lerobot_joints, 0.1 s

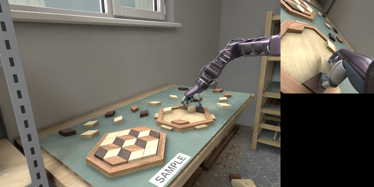R joints 85 69 -109 125 38 -55 76, 457 -223 37, -1 3 -100, 100 1 -1, 21, tips 14 16 91, 14 61 92, 5 38 52, -8 35 47, -18 35 42. Torso joints 593. Base. Camera 536 667 359, 18 -95 -26, -98 -18 -5
{"j1.pos": 85.3, "j2.pos": 69.1, "j3.pos": -108.8, "j4.pos": 124.8, "j5.pos": 38.1, "j6.pos": -55.2, "j7.pos": 75.7, "grip.pos": 26, "thumb_x.pos": 14.0, "thumb_y.pos": 15.8, "thumb_z.pos": 91.3, "index_x.pos": 14.0, "index_y.pos": 60.9, "index_z.pos": 91.8, "middle_x.pos": 5.2, "middle_y.pos": 38.0, "middle_z.pos": 52.3, "ring_x.pos": -8.5, "ring_y.pos": 35.3, "ring_z.pos": 47.3, "little_x.pos": -18.3, "little_y.pos": 35.5, "little_z.pos": 42.5, "t1.pos": 592.5, "forward.pos": 0.0, "left.pos": 0.0, "turn_left.pos": 0.0}

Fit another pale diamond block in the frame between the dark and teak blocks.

{"j1.pos": 85.3, "j2.pos": 69.2, "j3.pos": -108.8, "j4.pos": 125.0, "j5.pos": 38.1, "j6.pos": -55.3, "j7.pos": 75.6, "grip.pos": 28, "thumb_x.pos": 14.0, "thumb_y.pos": 13.8, "thumb_z.pos": 91.3, "index_x.pos": 14.0, "index_y.pos": 62.8, "index_z.pos": 91.8, "middle_x.pos": 5.2, "middle_y.pos": 37.6, "middle_z.pos": 53.0, "ring_x.pos": -8.6, "ring_y.pos": 35.4, "ring_z.pos": 47.2, "little_x.pos": -17.8, "little_y.pos": 35.0, "little_z.pos": 42.7, "t1.pos": 592.5, "forward.pos": -0.1, "left.pos": 0.0, "turn_left.pos": 0.0}
